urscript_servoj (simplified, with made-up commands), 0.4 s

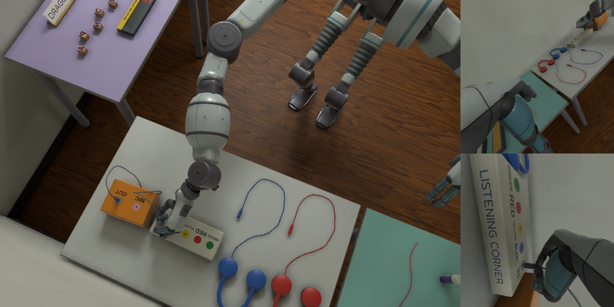R joints 124 10 -100 45 32 -45 16, 1157 -98 842, 50 -62 -60, 81 57 9, 0, tips 24 46 133, 28 68 135, 9 55 92. L joints 30 68 46 123 77 -99 16, 531 553 1002, 0 0 -100, -100 0 0, 119, tips 21 13 152, 30 -130 154, 6 -130 154. Torso joints 270. Base. Camera 1167 222 2106, -26 -20 -94, -61 79 0
right: servoj([2.1641, 0.1701, -1.7431, 0.7807, 0.5571, -0.7867, 0.2809])
right: rq_move(255)
right: set_thumb([0.024, 0.046, 0.133])
right: set_index([0.028, 0.068, 0.135])
right: set_middle([0.009, 0.055, 0.092])
left: servoj([0.5247, 1.1840, 0.8026, 2.1482, 1.3392, -1.7234, 0.2855])
left: rq_move(0)
left: set_thumb([0.021, 0.013, 0.152])
left: set_index([0.030, -0.130, 0.154])
left: set_middle([0.006, -0.130, 0.154])
set_torso([0.270])
set_base([0.000, 0.000, 0.0000])

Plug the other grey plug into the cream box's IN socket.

right: servoj([2.1608, 0.1652, -1.7427, 0.7682, 0.5580, -0.7797, 0.2772])
right: set_thumb([0.027, 0.066, 0.122])
right: set_index([0.032, 0.050, 0.124])
right: set_middle([0.009, 0.054, 0.085])
